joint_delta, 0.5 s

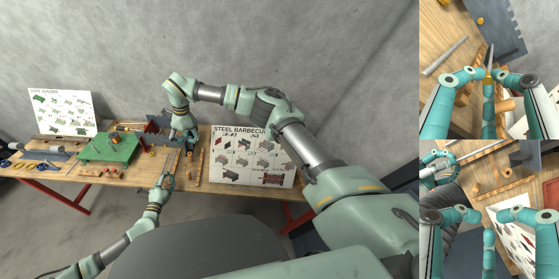R joints 87 7 -86 74 -132 114 -84, 549 16 1070, 1 0 -100, 40 -92 0, 24, tips 0 -20 132, 17 10 133, -17 10 132. L joints 11 35 -61 99 95 47 95, 505 132 883, 96 -27 -9, 9 -2 100, 11, tips 0 12 146, 12 -7 145, -12 -8 145. Torso joints 486. Base. Camera 106 -12 1523, 68 -12 -72, -16 -99 0

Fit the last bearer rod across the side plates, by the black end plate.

R500500500500500500500501t500500499i500500500m500500500 L503497501494496498506507t500479488i469515477m532514475 B500500500
